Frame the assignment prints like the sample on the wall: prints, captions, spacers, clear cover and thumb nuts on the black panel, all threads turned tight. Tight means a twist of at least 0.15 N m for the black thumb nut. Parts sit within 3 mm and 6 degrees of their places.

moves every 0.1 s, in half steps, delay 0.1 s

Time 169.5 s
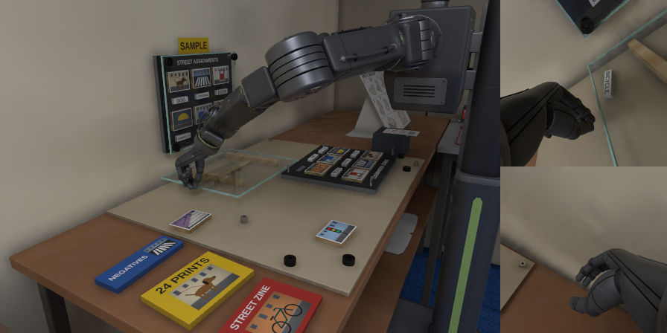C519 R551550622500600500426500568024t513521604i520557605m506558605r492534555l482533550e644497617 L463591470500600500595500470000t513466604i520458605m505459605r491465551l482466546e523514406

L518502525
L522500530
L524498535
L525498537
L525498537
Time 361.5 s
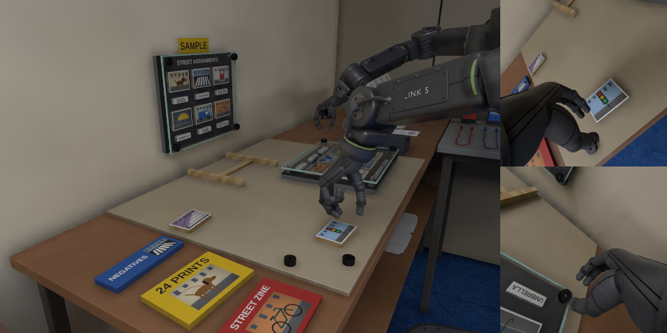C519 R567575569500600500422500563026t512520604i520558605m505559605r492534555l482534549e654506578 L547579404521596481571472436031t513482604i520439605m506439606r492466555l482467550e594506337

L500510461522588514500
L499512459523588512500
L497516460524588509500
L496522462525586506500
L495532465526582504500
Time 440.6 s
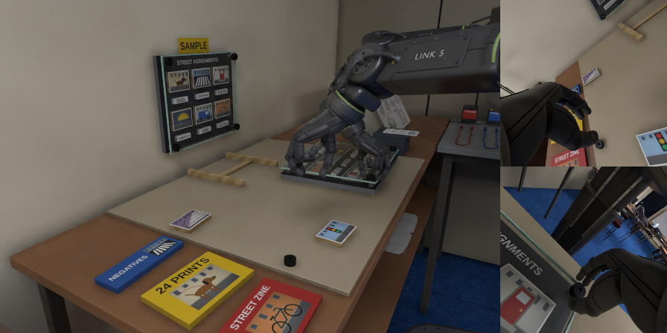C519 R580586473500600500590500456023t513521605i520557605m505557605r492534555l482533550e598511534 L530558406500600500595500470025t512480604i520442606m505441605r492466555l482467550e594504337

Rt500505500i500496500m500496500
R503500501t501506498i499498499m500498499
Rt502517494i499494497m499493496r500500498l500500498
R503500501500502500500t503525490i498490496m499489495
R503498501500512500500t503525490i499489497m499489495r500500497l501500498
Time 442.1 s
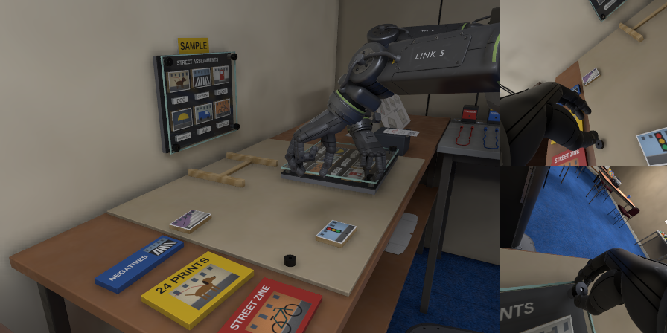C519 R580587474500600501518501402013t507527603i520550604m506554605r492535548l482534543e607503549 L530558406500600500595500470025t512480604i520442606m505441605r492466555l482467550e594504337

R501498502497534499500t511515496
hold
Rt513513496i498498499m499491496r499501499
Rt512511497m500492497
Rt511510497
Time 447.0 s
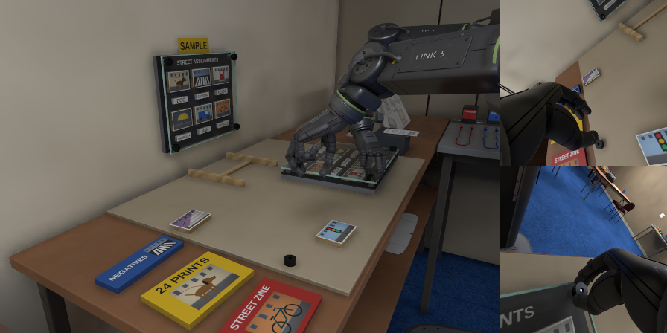C519 R580587473500600500513500401013t510526604i520550605m505554605r492535548l482534543e608503550 L530558406500600500595500470025t512480604i520442606m505441605r492466555l482467550e595505337

hold
Rt510513496m500490496r500501499
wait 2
Rt505507498i499498499m500495498
Rt499500500i500499500m500499500
Rt500499500i500501500m500501500
Rt500499500i500502500m500501500
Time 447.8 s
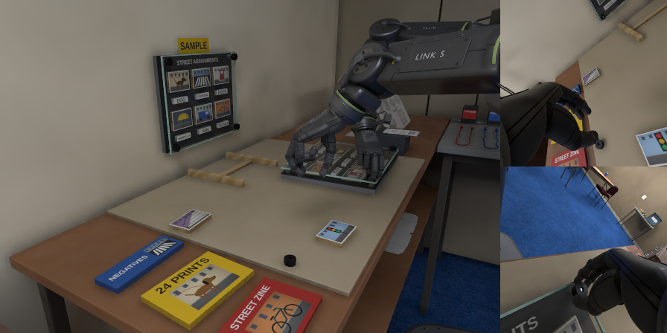C519 R580586473500600499504499400015t508525604i521551605m504555606r491536547l482535542e608502550 L530558406500600500595500470025t512480604i520442606m505441605r492466555l482467550e595505337

Rt501498500i500503500m500502500
Rt501497500i500503500m500503500
R503498501t501497500i500504500m500504500
Rm500504500
Rm500502500r500499501
Rt502499500i499502500m500500499r500499504l500500502
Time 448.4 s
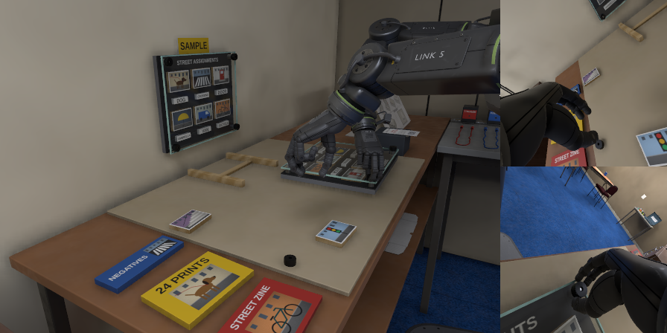C519 R580586473500600499503499400024t510522604i521556605m504560606r491536547l482535542e608501550 L530558406500600500595500470025t512480604i520442606m505441605r492466555l482467550e595505337

R503498501501478502500t502496501i499505501m501502500r500499503l500499503e497514497
R503494501503440501500t502496501r500499506l501498505
R500492500501404502500t501500500i499501500m501499500r500499504l500499503e478550470
R502494499500384500500t501501500r500500503e463550447
R502496499499376498500r500500502l500500501
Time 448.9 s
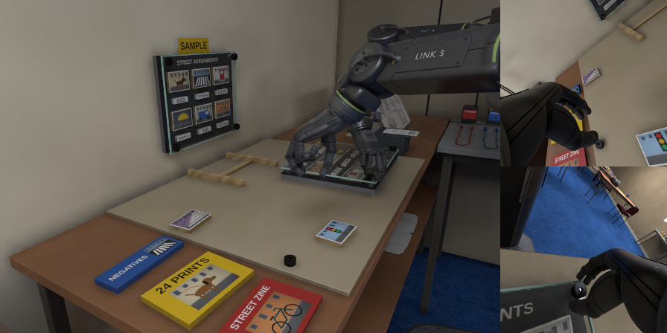C519 R580586474499600501544501410027t512519604i520559605m505559605r492534553l482533547e605507546 L530558406500600500595500470025t512480604i520442606m505441605r492466555l482467550e594504337

R504496498499372498500l500500501e452526416
R504496498499394498500r500500502l500500501
R504496498499432498500l500500501
Rr500500501
R502498504500488500500l501499502
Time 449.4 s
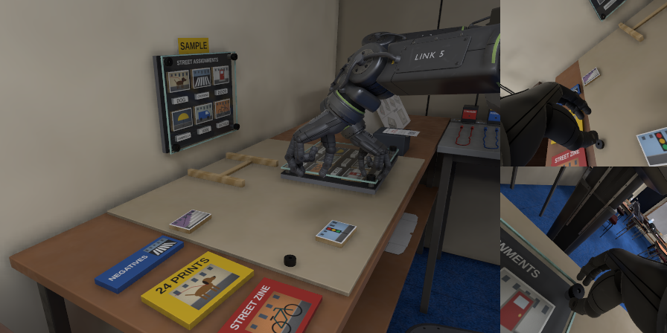C519 R580585473501600500589499454027t512520604i520559605m505559605r492534555l481533549e598511535 L530558406500600500595500470025t512480604i520442606m505441605r492466555l482467550e594504337

Rl501500501
Rl501500501
hold
R502500499
R502504499
R502508499501500502500t500502500i500498500m500498500
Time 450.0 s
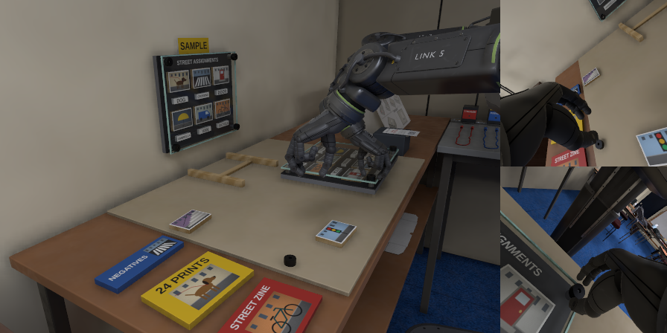C519 R580585473501600500590499456027t512520604i520559605m505559605r492534556l482533550e598511534 L530558406500600500595500470025t512480604i520442606m505441605r492466555l482467550e594504337

Rt500505500i500493500m500495500
Ri500491500
Rt500504500i500496500m500495500
Rt500499500i500498500m500495500
Rt501507498i500497499m500498499
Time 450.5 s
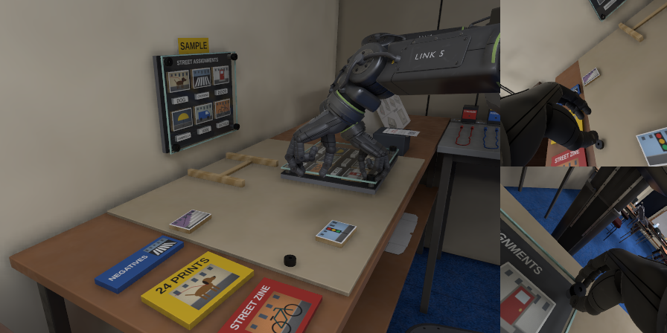C519 R580586473500600500590500456017t512523605i520553605m505553605r492534556l482533550e598512534 L530558406500600500595500470025t512480604i520442606m505441605r492466555l482467550e594504337

Rt502520493i499490497m499492496r500500498l500500498
Rt503527489i498487495m499490494
R503498501500502500500t503525490r500500497
R503498501500512500500t503525490i497488495m500489495l501500498
R503498501500526500500r500500498e507496515
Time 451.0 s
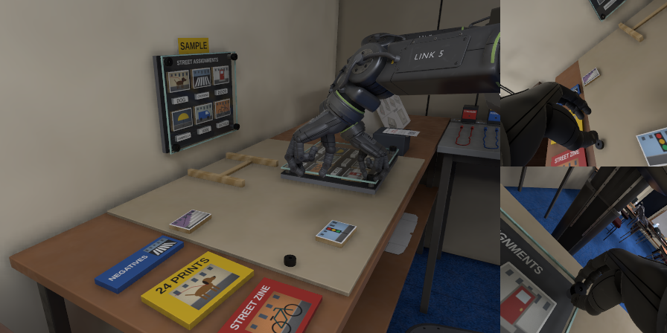C519 R580587473500600500589500455013t512526604i520551605m505552604r492534553l482533548e598512534 L530558406500600500595500470025t512480604i520442606m505441605r492466555l482467550e595504337

R503498501500548500500r500500498l500500498
R503498501500566500500r500500498l500500498
R503498501500578500500t506528488i498486495m499487494r500500498e527488551
R503498501498584501500t508531485i498485494m499485493r500500498l500500498
R503498501498586501500t511534483i498483493m499484492r500500498
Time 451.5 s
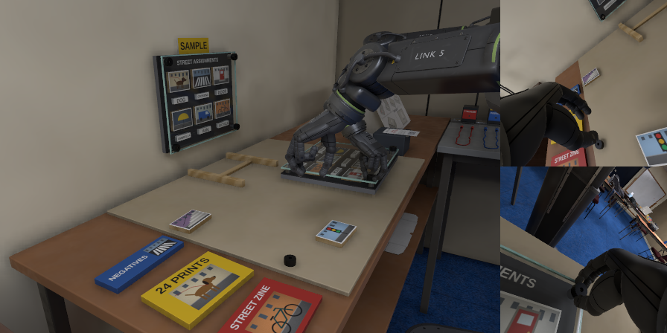C519 R580587473500600501562500421012t507527603i520550605m505552604r492534550l482533545e603510543 L530558406500600500595500470025t512480604i520442606m505441605r492466555l482467550e595504337

R503498501498588501500t512533484r500501498l500501498e529470546
R503498501500588500500t514531485i496486494
R503498501500584500500t516528487i495488495m499485493r500501499
R503496503498560501500t518523490i496490495m500488494l500501499
R503496503498534501500t520520492i497490496m500489495r499501499
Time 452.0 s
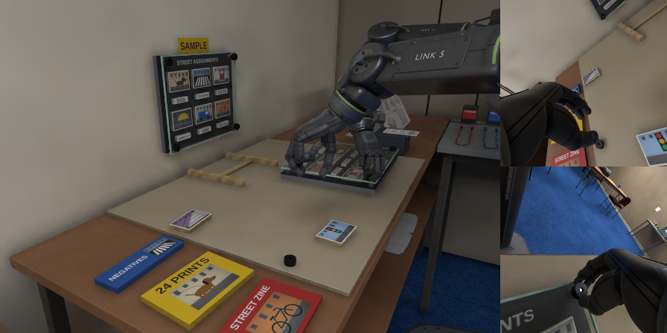C519 R580587473500600501509501400008t502530602i521548604m504552605r492535548l482534543e607502549 L530558406500600500595500470025t512480604i520442606m505441605r492466555l482467550e595504337

Rt522518493i497491496
Rt520516494
Rt520515494i497491496m500490495r500501499
Rt519515495
Rt510508499i498495499m500495498
Rt500501500i500500501m499500500r500499500
R503498503t500499500i500501500m500501500
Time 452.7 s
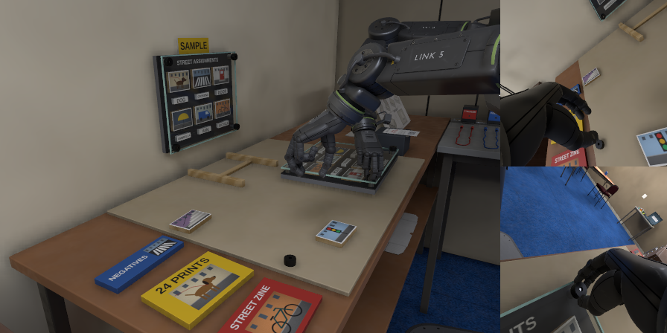C519 R580587473500600500503500400010t503528603i521550605m505552605r491536547l482535542e607501550 L529558406500600500595500470025t512480604i520442606m505441605r492466555l482467550e595504337

Rt501499500i500502500m500501500
Rt502498500i500502499m500502499
Rt502498500i500503500m500502500
Rt505493501i500506500m500506500r500499503l500498502
Rt508494501i499507500l500498504
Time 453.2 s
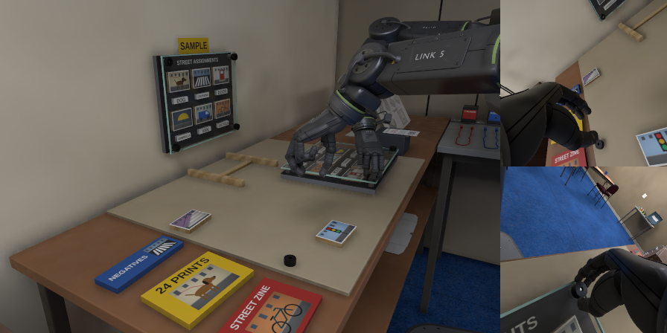C519 R580587473500600500503500400017t503525602i521554605m505556605r491535547l482535542e608501550 L530558406500600500595500470025t512480604i520442606m505441605r492466555l482467550e595504337

Rt507496502i499504500m501502500r500499506
Rt505499501l501500505
Rt503500501m500498500
Rm500499500r500500502
Rr500500502
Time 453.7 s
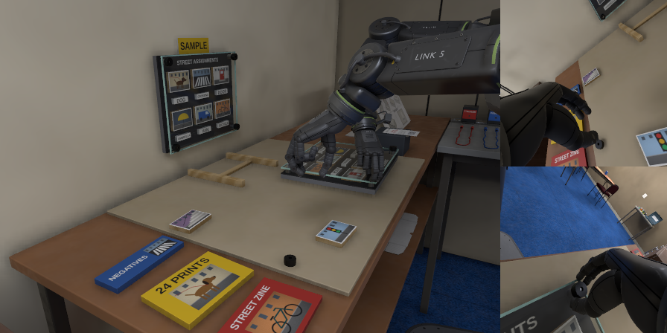C519 R580587473500600500503500400026t512520604i520559605m505559605r492534554l482533549e607501549 L530558406500600500595500470025t512480604i520442606m505441605r492466555l482467550e595504337

Rt501500500l500500501
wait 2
R503480501
R507462506
R521452532500496500500e530472533
R540454565500490500500e557476560
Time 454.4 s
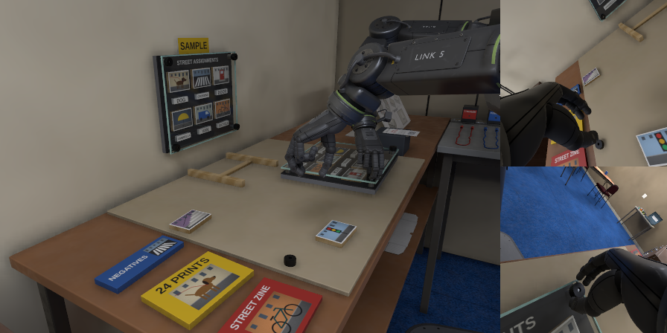C519 R580583474500600500504500400026t513520605i520559605m505559605r492534555l482533550e609498551 L529558406500600500595500470025t512480604i520442606m505441605r492466555l482467550e595504337

R556464595500486500500e582488580
R567476615500482500500e601498588
R574484625500482500500e616510588
R577490628499480498500e626528581
R577494628501480497500
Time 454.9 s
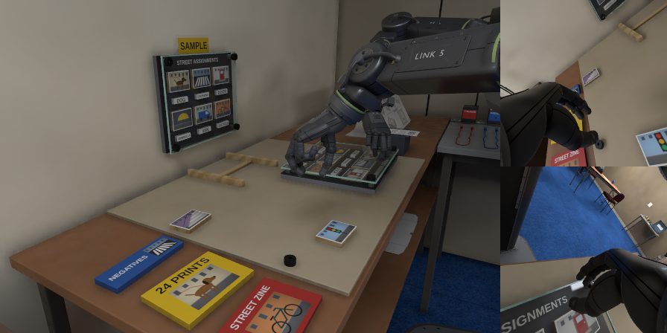C519 R592577494499600500513500401026t513520605i520559605m505559605r492534555l482533550e630498568 L530558406500600500595500470025t512480604i520442606m505441605r492466555l482467550e595504337

R577496628501480497500
R578500630502480499500e635534547
R578502630502480499500e635530536
R578506630502480499500e624524523
R576508626502480499500
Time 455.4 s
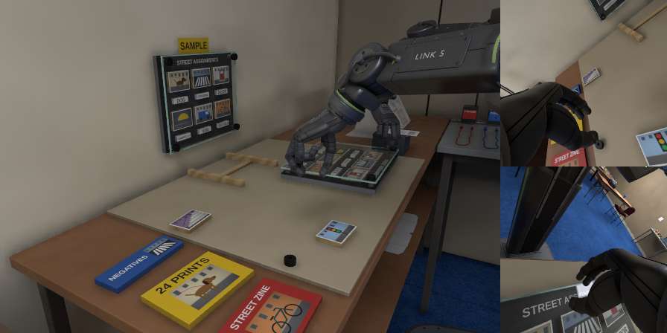C519 R607577519499600500527500404026t513520605i520559605m505559605r492534555l482533550e657504578 L530558406500600500595500470025t512480604i520442606m505441605r492466555l482467550e594504337

R569516614501482497500
R559522596501486497500
R540518565501490497500
hold
hold
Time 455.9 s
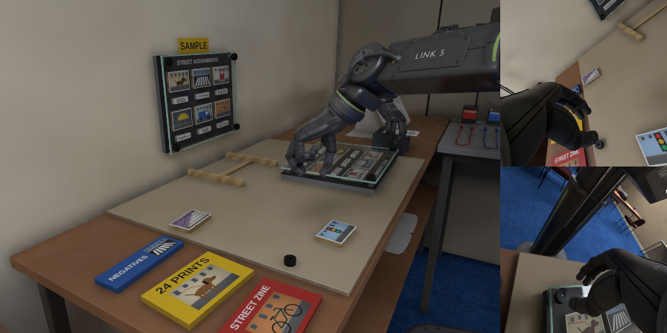C519 R618580539500600499536499407026t513520605i520559605m505559605r492534555l482533550e672506579 L530558406500600500595500470025t512480604i520442606m505441605r492466555l482467550e594504337

hold
hold
hold
R502510499
R499522498
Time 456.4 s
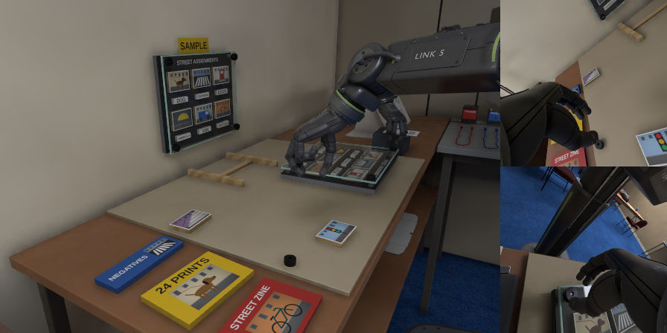C519 R619580540500600500537500407026t513520605i520559605m505559605r492534555l482533550e672506579 L530558406500600500595500470025t512480604i520442606m505441605r492466555l482467550e594504337

R499530498
R500530500
R502524499
R502518499
R502510499
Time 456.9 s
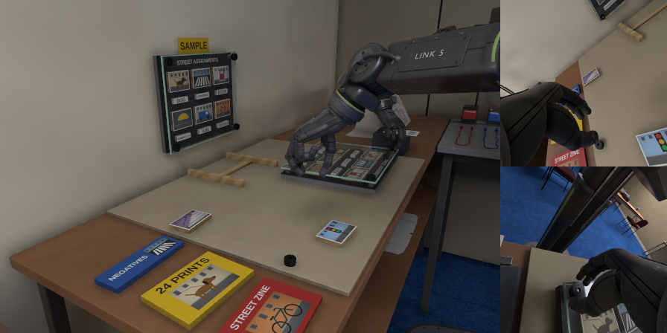C519 R618586540500600500537500407026t513520605i520559605m505559605r492534555l482533550e669507579 L530558406500600500595500470025t512480604i520442606m505441605r492466555l482467550e594504337

R502506499
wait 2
Rt500503500i500498500m500497500
Rt500505500i500496500m500495500
Ri500496500m500495500
Rt500505500i500496500m500495500
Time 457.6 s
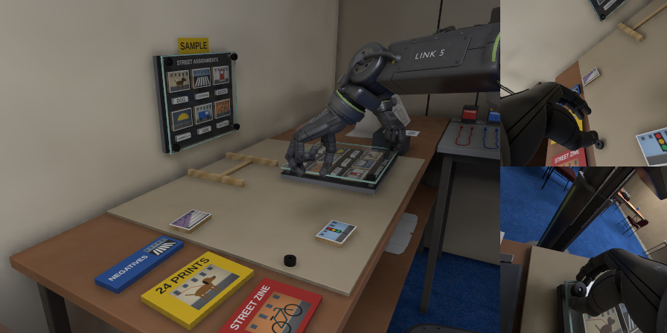C519 R618587540500600500537500407021t513522605i520556605m505555605r492534555l482533550e669507579 L530558406500600500595500470025t512480604i520442606m505441605r492466555l482467550e594504337

Rt500505500i500496500m500495500
Rt500503500i500496500m500500499
Rt500508498i499498499m500496498
Rt502522492i498492497m499490495r500500498l500500499
Rt504532485i497487495m499484493l500500498
Rt504534482i498484493m499482491r500500497l501500498
R502500499500502500500t504534482m499482491l501500498
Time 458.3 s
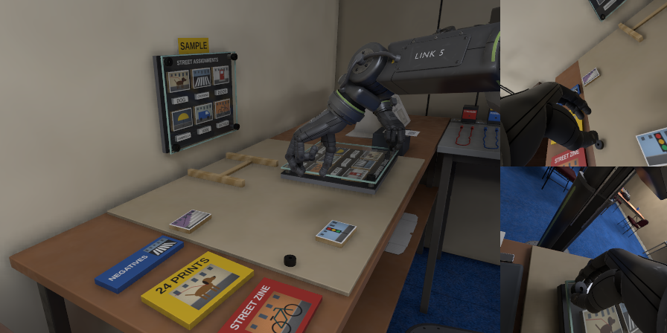C519 R619587540500600500537500407013t513527604i520551605m506553605r492534553l482533548e669507579 L530558406500600500595500470025t512480604i520442606m505441605r492466555l482467550e594504337

R501500497500512500500i498484493m498481490r500500498l501500498
R502500499500526500500i496485494m498481491r500500498l500500498
R504500498500546500500t503532484i496486495m500483492r500500498l500500498
R504500498501566502500t503530485i496488495m498484492r500500498l500500498
R502500499501578502500t503523491i498491497m499487495r500500498
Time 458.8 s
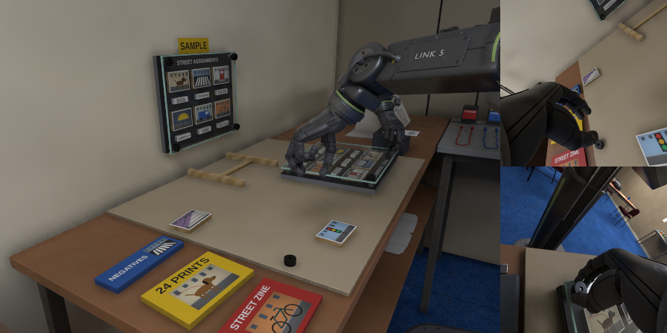C519 R619587540500600500517500401012t510527604i520550605m505553605r492533550l482533545e674508578 L530558406500600500595500470025t512480604i520442606m505441605r492466555l482467550e594504337

R502500499500584500500t505520492i498493497m500489495r500501498l500501498
R499500498500588500500t508520493m501488495
R500500500500588500500t510519493i498494498m500489496r500501499
R500500500500588500500t512521492m499486494r500501499l500501499
R498498501499584503500t513523491i498494498m499485494
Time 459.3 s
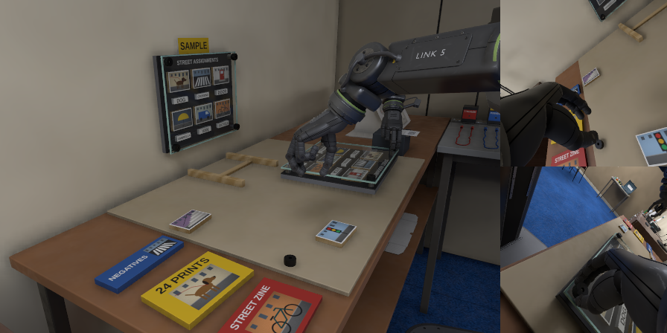C519 R619587540501600500459501409012t505527603i520549604m506554605r492535548l482534543e690509575 L530558406500600500595500470025t512480604i520442606m505441605r492466555l482467550e594504337

R498498501499562503500t515524490i498492497m498484493
Rt516524490i498490496r499501499
Rt517524490
R504498498500506500500m500487494
R504498498t517523490i497489496m501489495
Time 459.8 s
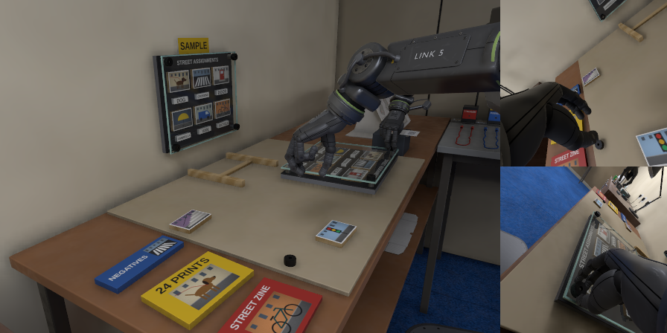C519 R618587540500600500436500423010t505529603i521551605m503551605r491536547l482535543e695508574 L530558406500600500595500470025t512480604i520442606m505441605r492466555l482467550e594504337

hold
Rt518522490
Rt510512497i498494498m500494498
Rt499500500i500499500m499500500
Rt499499500i500501500m500501500
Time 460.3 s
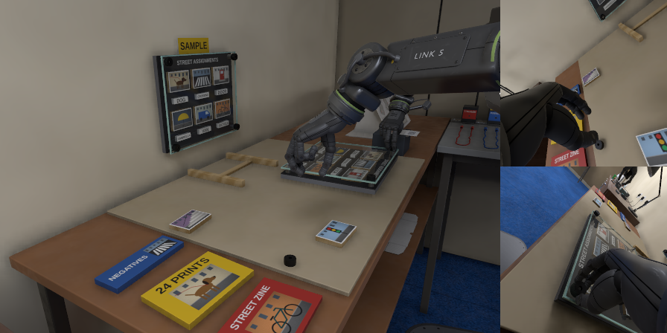C519 R618587540500600500436500423011t505528603i521552605m504551605r491536547l482535543e695508574 L530558406500600500595500470025t512480604i520442606m505441605r492466555l482467550e594504337

Rt500499500m500501500
Rt502498500i500502500m500502500
Rt502497500i500503500m500502500
Rt505493501i500506500m501506500r500500502l500499503
Rt506494501i499505500m501506500r500499503
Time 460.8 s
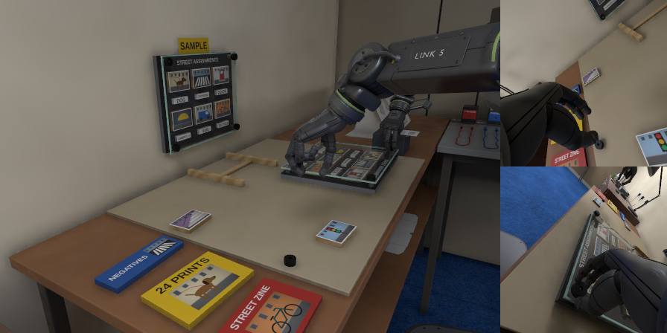C519 R619587540500600500435500424020t506523603i521556605m503556605r491536547l482535543e696508573 L530558406500600500595500470025t512480604i520442606m505441605r492466555l482467550e594504337

Rt505496501i499503500m502505500r500498506l501498505
Rt503499500m501501500r500500504l500500503
R500490500t502500500m501499500r500500502l500500502
R502470499r500500502l500500501e516508491
R486458508r500500502l500500501
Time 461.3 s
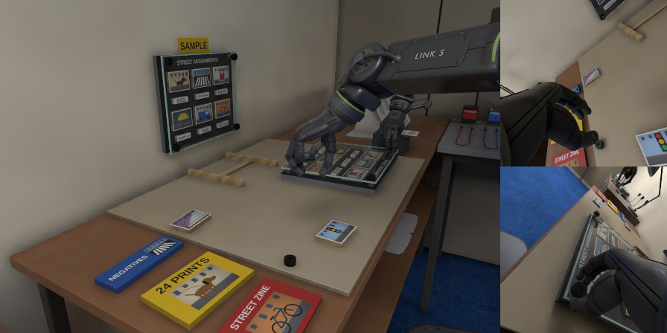C519 R619585540500600500435500424026t512520604i520559605m505559605r491535553l481534548e696508573 L530558406500600500595500470025t512480604i520442606m505441605r492466555l482467550e594504337

R459454525
R430462544r500500502l501500501
R406472560
R392482568500502500500
R387486570l500499501
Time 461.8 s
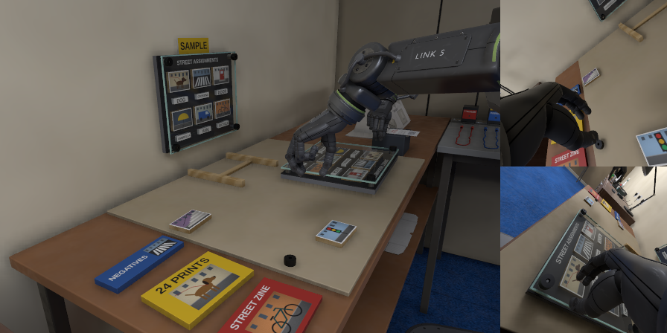C519 R605578549501600499435500424026t512520604i520559605m505559605r491534555l482533549e686508576 L530558406500600500595500470025t512480604i520442606m505441605r492466555l482467550e594504337

R385490571
R384490569503502501500
R383494568
R383496566503504501500e380496497
R388506559e385502488
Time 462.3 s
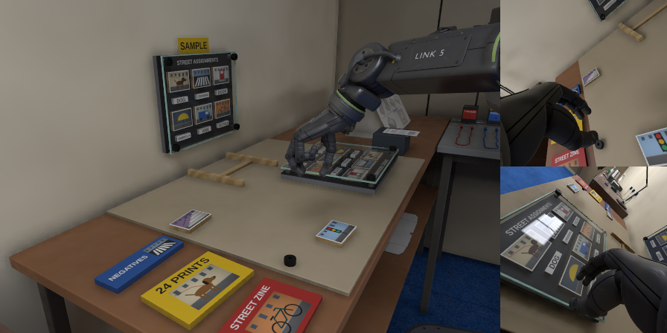C519 R581577563501600500435500424026t512520604i520559605m505559605r491534555l482532550e663507579 L530558406500600500595500470025t512480604i520442606m505441605r492466555l482467550e594504337

R403518548501504502500e390508484
R429524532e416514483
R460518518e453514488
Re480506494
R496502502
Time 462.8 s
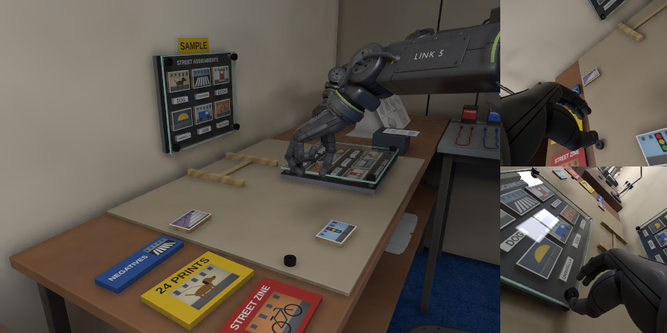C519 R567580570501600499433500426026t512520604i520559605m505559605r491534555l482532550e648509576 L530558406500600500595500470025t512480604i520442606m505441605r492466555l482467550e595504337

R500500500
hold
hold
R502508499
R502518499
R500524500
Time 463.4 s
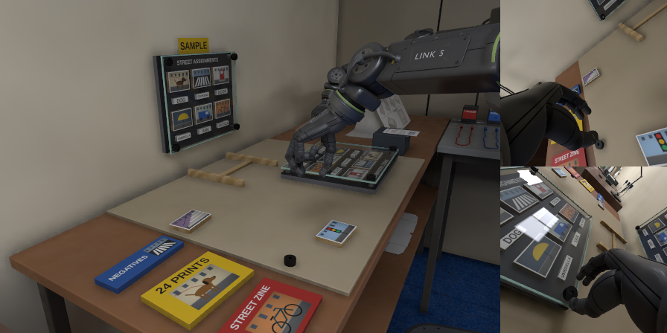C519 R567581570500600500433500426026t512520604i520559605m505559605r491534555l482532550e648509576 L530558406500600500595500470025t512480604i520442606m505441605r492466555l482467550e594504337

R500528500
R502524499
R502520499
hold
hold
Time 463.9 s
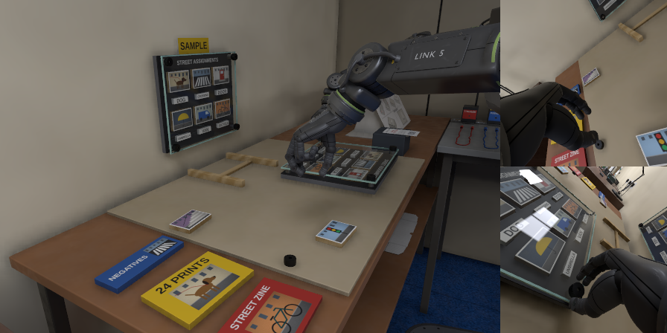C519 R567586570501600500433500426026t512520604i520559605m505559605r491534555l482532550e646511575 L530558406500600500595500470025t512480604i520442606m505441605r492466555l482467550e594504337

hold
hold
Rt501504500i500495500m500495500
hold
Rt500504500i500495500m500495500
Rt500504500i500495500m500495500
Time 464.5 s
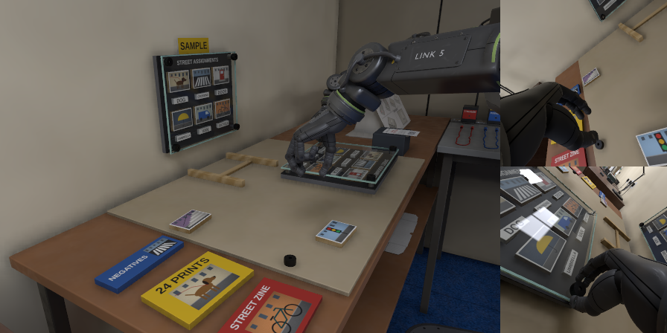C519 R567586570500600500433500426019t513523604i520555605m505554606r491534555l482532550e646511575 L530558406500600500595500470025t512480604i520442606m505441605r492466555l482467550e594504337

Ri499500500m500499500
Rt501500500i500499500m500499499
Rt501513496i499493498m499493497r500500499l501500499
Rt503527489i498485495m499486493r500500497l501500498
Rt504534483i497481492m499482491
Rl501500498
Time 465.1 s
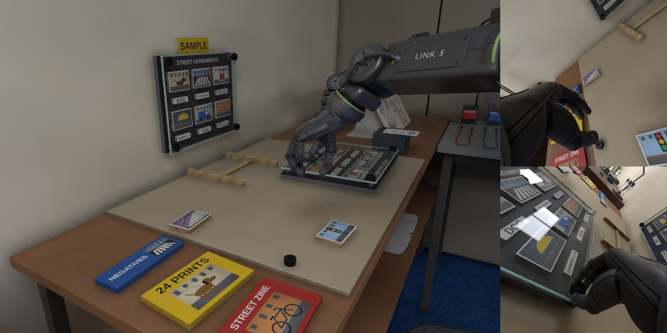C519 R567586570500600500433500426013t513527604i520552605m505552605r491534553l482533548e646511575 L530558406500600500595500470025t512480604i520442606m505441605r492466555l482467550e594504337

R502498499501508502500t504533483i497481492m499481491r500500498l501500498
R502498499501518502500r500500498
R504498498500534500500i495483493r500500498l500500498
R506498495499548498500t502529486i493486495m496484492r500500498l500500498
R509498496499562498500t501525489i493488496m495486494r500500498
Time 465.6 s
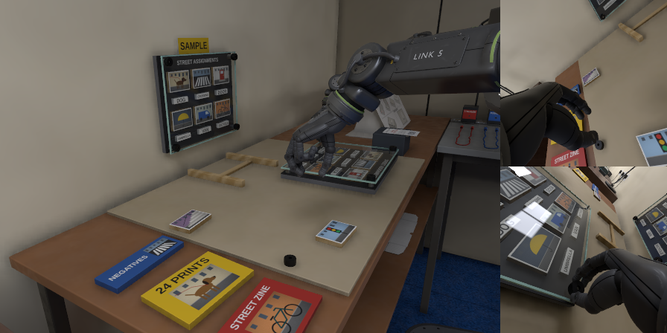C519 R567586570500600500422500437013t512526604i522552605m508552606r492534551l482533546e649510576 L530558406500600500595500470025t512480604i520442606m505441605r492466555l482467550e595504337

R505500498500568500500t503522491i496488495m496488494r500500498l500501498
R502500499500570500500t507515495i497492497m499490496r500501498
R501500502500570500500t509515495m501489495e511472504
R502498499498568501500t510516495i497491497l500501499e512486503 Le497500499
R504498498498568501500t511518494i497490497m500488495r500501499e517504503 Le497500499
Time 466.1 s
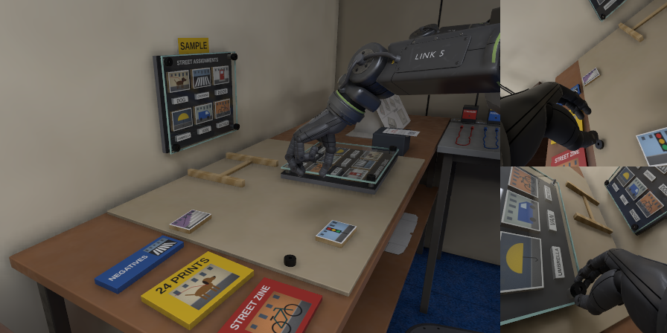C519 R567586570501600501402501479012t507527603i521551605m506553606r492535548l482534543e653505577 L529558406500600500595500470025t512480604i520442606m505441605r492466555l482467550e594504337

R504498498499568503500t512520493i497489496m498486494
R504498498501570502500t515521492m498485493l500501500
R503498501501560502500t517520492r500501499
R502498499501540502500t519519493
hold
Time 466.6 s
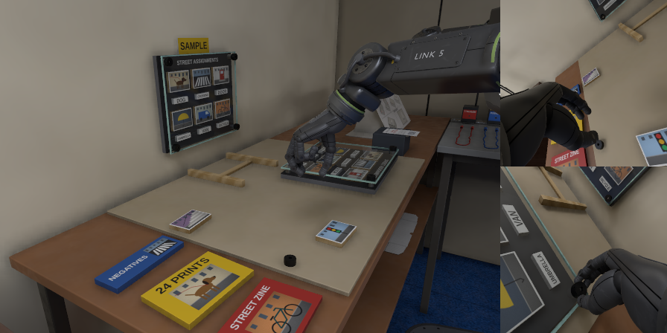C519 R567586569500600500402500520012t507528603i521550605m505553606r492536547l482535543e656507578 L530558406500600500595500470025t512480604i520442606m505441605r492466555l482467550e595504337

hold
hold
Rt514520492m499486494
Rt511515495i498493498m500489496
Rt504505499i499498499m500496499
R502498504t499500500i500501500m501500500
